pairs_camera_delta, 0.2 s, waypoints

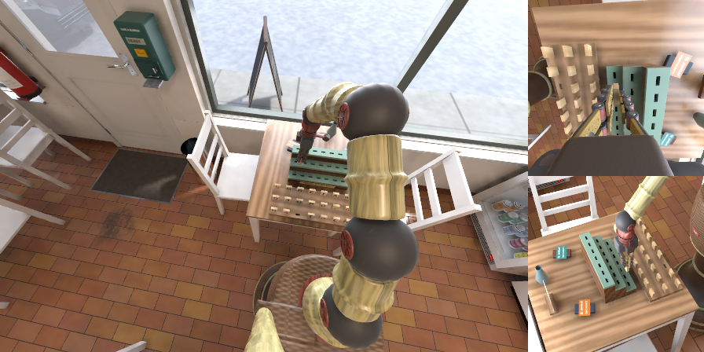R 190 -94 985, 0 52 86, 17 -84 51, 11. Base. Camera 1756, 0 -50 -86

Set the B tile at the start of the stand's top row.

position x=+4 y=-87 z=+24 rotation rx=+0.5 ry=+0.3 rz=+0.6 grip=-11 | base forward=+1 left=+1 turn_left=+0.0
